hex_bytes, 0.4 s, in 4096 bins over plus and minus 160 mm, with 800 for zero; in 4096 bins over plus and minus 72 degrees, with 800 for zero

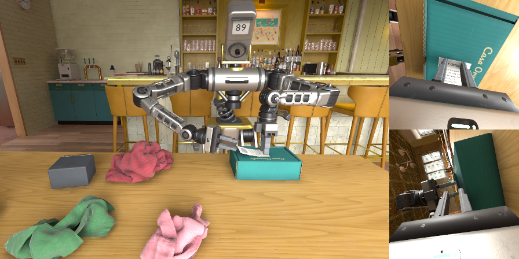R 161 301 795, 90 12 -42, -11 99 5, 23. L 279 316 779, 0 100 -2, -2 -2 -100, 30. Base. Camera 402, 0 28 96, 100 0 0

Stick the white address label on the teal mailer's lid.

80D74D566800800800CA6800800800800800800B97800800800
